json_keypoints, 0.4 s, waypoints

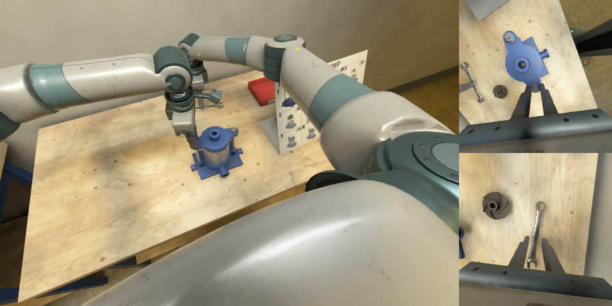R 754 -218 45, 0 0 -100, 96 -27 0, 34. L 471 -90 182, 0 0 -100, -92 40 0, 23. Base. Head -28 60. Camera 117 -33 689, 44 -23 -87, -47 -88 0
{"right": {"points": [753.4, -217.8, 164.9, 727.5, -210.2, 44.8, 779.6, -225.1, 44.9]}, "left": {"points": [470.4, -89.3, 301.9, 450.7, -81.1, 181.9, 490.4, -98.2, 182.0]}, "base": [0.0, 0.0, 0.000], "head": [-0.485, 1.041]}

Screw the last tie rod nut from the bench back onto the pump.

{"right": {"points": [753.5, -217.7, 165.1, 727.7, -210.1, 45.0, 779.8, -225.0, 45.1]}, "left": {"points": [470.8, -89.5, 302.1, 454.0, -102.7, 182.0, 488.1, -76.1, 182.1]}, "head": [-0.484, 1.041]}
